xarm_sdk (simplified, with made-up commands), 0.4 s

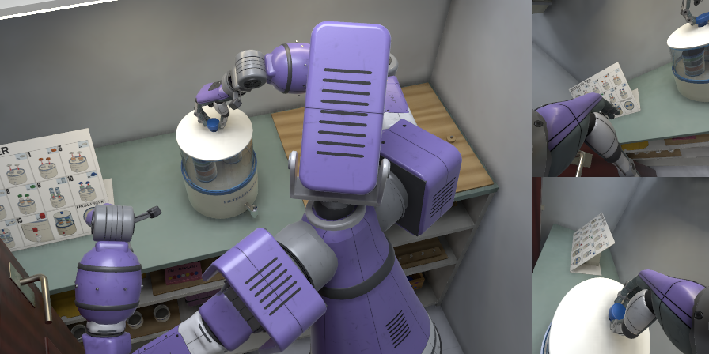R 545 -104 296, 1 1 -100, 91 41 1, 25, tips 15 28 124, 24 68 125, 6 68 125, -10 43 56. L 426 266 280, 0 1 -100, -100 10 0, 96, tips 15 13 123, 21 -106 124, 4 -106 125, -13 -107 122. Base. Camera -299 445 1307, 48 -40 -78, -67 -74 -3
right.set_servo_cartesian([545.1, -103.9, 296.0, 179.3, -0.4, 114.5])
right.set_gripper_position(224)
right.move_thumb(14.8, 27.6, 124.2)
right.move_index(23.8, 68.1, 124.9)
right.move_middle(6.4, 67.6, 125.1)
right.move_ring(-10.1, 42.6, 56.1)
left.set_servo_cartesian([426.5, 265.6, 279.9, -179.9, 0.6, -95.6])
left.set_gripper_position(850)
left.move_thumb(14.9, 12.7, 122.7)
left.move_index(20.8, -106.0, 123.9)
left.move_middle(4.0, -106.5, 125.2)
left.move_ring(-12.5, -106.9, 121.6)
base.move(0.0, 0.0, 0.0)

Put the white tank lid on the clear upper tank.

right.set_servo_cartesian([545.5, -103.0, 296.0, 179.2, -0.4, 114.5])
right.set_gripper_position(93)
right.move_thumb(16.8, 47.6, 118.2)
right.move_index(22.5, 58.4, 123.0)
right.move_middle(6.1, 56.5, 121.1)
right.move_ring(-10.1, 42.6, 56.0)
left.set_servo_cartesian([426.4, 265.8, 280.2, -179.9, 0.6, -95.6])
left.move_thumb(14.9, 12.6, 122.7)
left.move_index(20.8, -105.9, 123.9)
left.move_middle(4.0, -106.2, 125.3)
base.move(-0.1, 0.1, 0.0)
